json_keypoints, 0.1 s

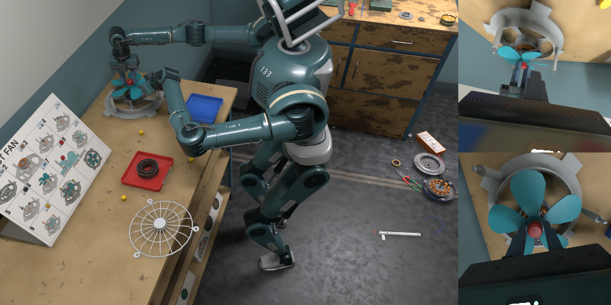R 639 -293 105, 0 -1 -100, -100 6 0, 35. L 556 -169 158, 57 -54 -62, 69 72 0, 0. Base. Camera 286 989 1065, -3 -66 -75, -100 7 -2
{"right": {"points": [639.0, -292.1, 225.3, 666.2, -294.6, 105.3, 611.4, -291.5, 105.3]}, "left": {"points": [487.8, -104.2, 232.4, 562.9, -161.9, 158.1, 549.1, -176.4, 158.1]}, "base": [0.0, 0.0, 0.000]}

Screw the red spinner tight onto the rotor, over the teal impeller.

{"right": {"points": [638.3, -291.6, 226.2, 663.4, -280.8, 106.2, 613.7, -303.8, 106.3]}, "left": {"points": [487.8, -104.1, 232.3, 562.9, -161.8, 158.0, 549.1, -176.3, 158.0]}}
